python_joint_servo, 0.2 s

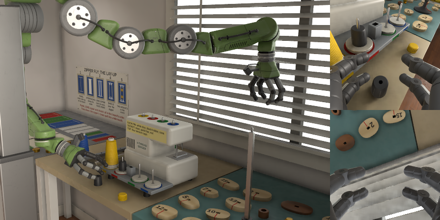R joints 32 63 18 21 143 119 38, 643 -527 332, 10 0 -99, 34 94 4, 54, tips 18 -35 135, 18 35 134, -18 34 134, -18 -35 135. L joints -87 -36 3 99 92 29 3, 203 -102 60, 46 -78 -43, -82 -56 13, 49, tips 18 33 147, 18 -32 147, -18 -33 147, -18 33 147. Torso joints 836. Base. Camera -566 -1278 606, 67 71 -22, 73 -68 1
right.servo_j([0.553, 1.099, 0.321, 0.359, 2.491, 2.084, 0.669])
right.gripper.move(0.054)
right.move_thumb(0.018, -0.035, 0.135)
right.move_index(0.018, 0.035, 0.134)
right.move_middle(-0.018, 0.034, 0.134)
right.move_ring(-0.018, -0.035, 0.135)
left.servo_j([-1.518, -0.629, 0.052, 1.730, 1.603, 0.508, 0.052])
left.gripper.move(0.049)
left.move_thumb(0.018, 0.033, 0.147)
left.move_index(0.018, -0.032, 0.147)
left.move_middle(-0.018, -0.033, 0.147)
left.move_ring(-0.018, 0.033, 0.147)
torso.move(0.836)
base.move(0.000, 0.000, 0.000)

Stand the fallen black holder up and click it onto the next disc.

right.move_index(0.018, 0.035, 0.135)
right.move_ring(-0.018, -0.034, 0.135)
left.servo_j([-1.449, -0.724, 0.234, 1.756, 2.179, 0.549, -0.482])
left.move_index(0.018, -0.033, 0.147)
left.move_ring(-0.018, 0.034, 0.146)
